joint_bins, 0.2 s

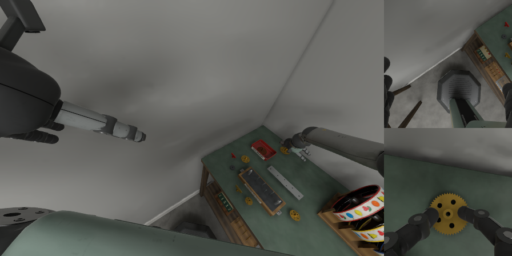R joints 80 45 -123 57 -34 -13 -125, 691 -537 44, 43 -31 -85, -58 -81 0, 22, tips 0 -20 145, 23 102 129, 0 19 146, -23 103 129. L joints 23 132 65 144 -66 67 -82, 244 194 594, 42 0 -91, 1 -100 0, 126, tips 0 76 145, 23 -74 147, 0 -74 147, -23 -74 147. Torso joints 846. Base. Camera 132 11 751, 66 10 -74, 15 -99 0

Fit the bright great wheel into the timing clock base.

125 126 128 124 130 129 128 25 128 129 128 128 128 128 128 127 128 128 128 128 128 128 128 128 128 128 128 255 128 128 128 128 128 128 128 128 128 128 128 128 128 128 128 128
